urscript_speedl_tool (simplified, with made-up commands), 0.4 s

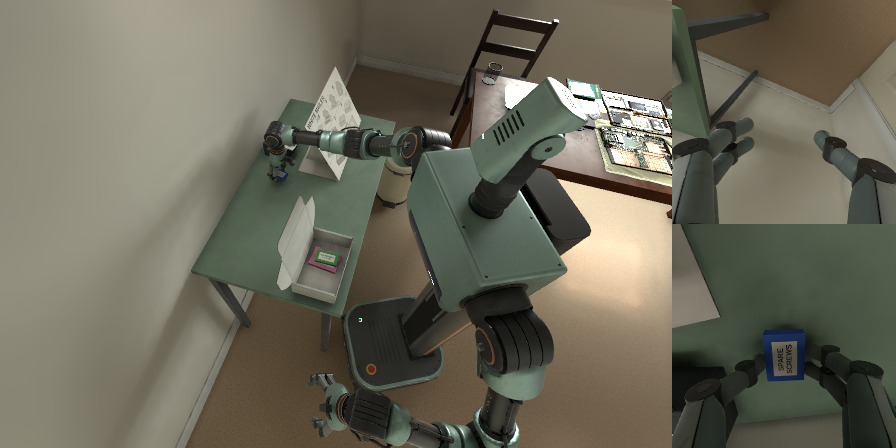R -194 1061 924, -5 100 7, -43 4 -90, 37, tips 0 -26 145, 12 28 146, -12 28 146. L -6 913 54, -45 88 14, 2 16 -99, 66, tips 0 42 146, 12 -41 147, -12 -41 146. Base. Camera 1906, 4 84 53, 100 -5 0

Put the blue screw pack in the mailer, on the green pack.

right: speedl(in_tool([0.172, 0.019, -0.052, 0.34, -0.08, -0.09]), a=5)
right: rq_move(210)
right: set_thumb([0.000, 0.000, 0.000])
right: set_index([0.000, 0.000, 0.000])
right: set_middle([0.000, 0.000, 0.000])
left: speedl(in_tool([0.000, 0.001, 0.000, 0.00, 0.00, 0.00]), a=5)
left: rq_move(121)
left: set_thumb([0.000, 0.000, 0.000])
left: set_index([0.000, 0.000, 0.000])
left: set_middle([0.000, 0.000, 0.000])
set_base([0.000, 0.000, 0.000])
